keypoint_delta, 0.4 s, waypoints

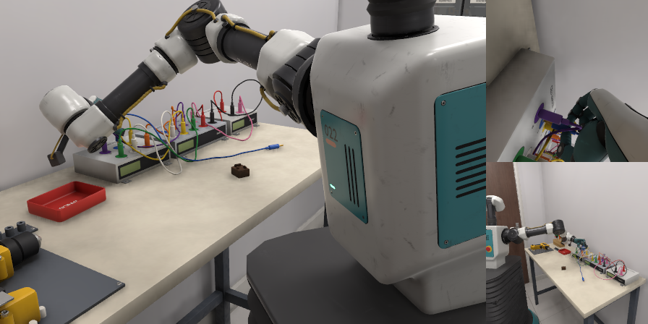R -290 304 1094, 66 44 61, -67 -2 74, 0, tips 18 35 106, 19 56 108, 7 45 62, -10 43 56, -22 42 51. Base. Camera 390, 0 33 94, 100 1 0

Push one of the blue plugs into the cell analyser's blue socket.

R499507500498500503504501497t500506497i501493495m500500500r500500500l501499500 B500500500
